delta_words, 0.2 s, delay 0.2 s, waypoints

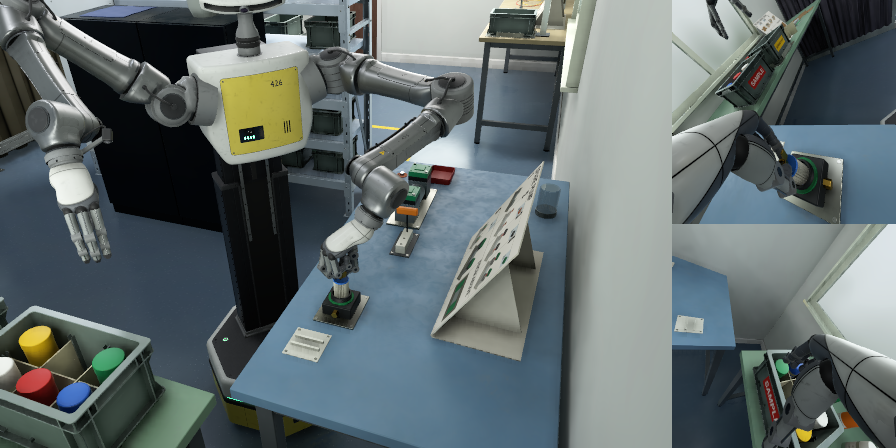R -485 553 867, 0 100 0, 44 0 -90, 104, tips 9 -10 133, 25 112 135, 7 113 135, -11 113 131. L -16 744 968, 2 100 -1, 93 -1 36, 0, tips 18 -40 122, 19 -65 124, 7 -48 71, -11 -46 63. Base. Camera 841, -2 53 85, 100 4 0

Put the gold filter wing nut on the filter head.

R right 2 tipaway 0 L near 2 cw 50 tipleft 1 close 1t500498499i501506498m500500499r500500499 B500500500
